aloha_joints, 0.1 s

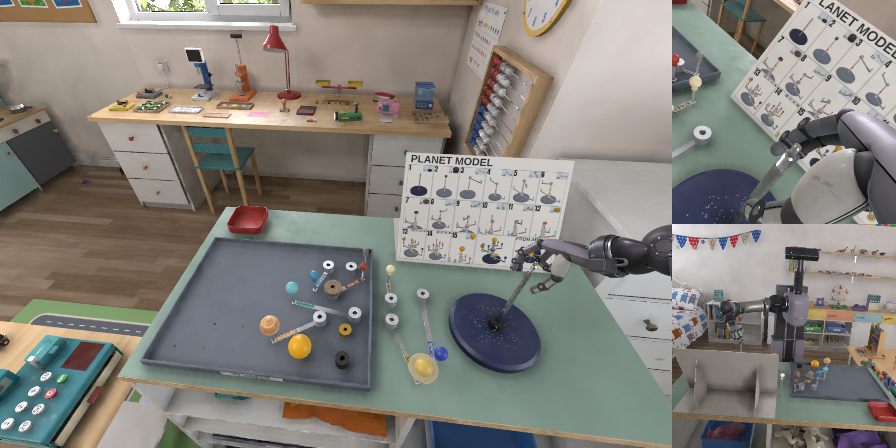R joints 142 102 53 94 -76 -68 0, 437 -419 996, 0 38 -93, 100 0 0, 40, tips 13 13 104, 20 66 105, 5 66 105, -8 34 55. Torso joints 756. Base. Head -8 41. Camera 134 -15 1437, 75 -10 -65, -14 -99 0
[2.472, 1.783, 0.918, 1.637, -1.324, -1.194, -0.007, 0.49, 0.013, 0.013, 0.104, 0.020, 0.066, 0.105, 0.005, 0.066, 0.105, -0.008, 0.034, 0.055, 0.756, 0.000, 0.000, 0.000, -0.139, 0.714]

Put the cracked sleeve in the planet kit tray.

[2.424, 1.813, 0.809, 1.636, -1.313, -1.050, -0.082, 0.49, 0.013, 0.013, 0.104, 0.020, 0.066, 0.105, 0.005, 0.066, 0.105, -0.008, 0.034, 0.055, 0.756, 0.000, 0.000, 0.000, -0.139, 0.714]
